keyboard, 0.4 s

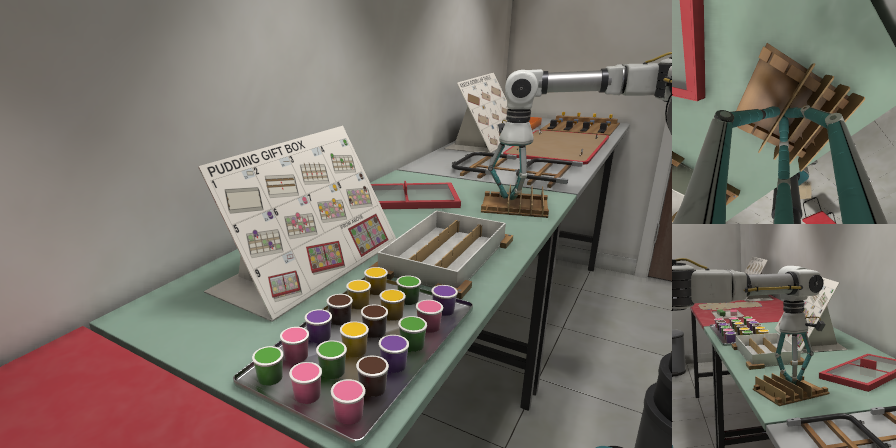R 466 449 1311, 0 100 0, 94 0 -34, 6, tips 0 -13 199, 6 4 200, -7 4 200. Base. Camera 482, -1 37 93, 100 4 0

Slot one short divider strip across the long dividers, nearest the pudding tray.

> x6 thumb 0 7 -2 index -6 -3 -3 middle 6 -3 -3
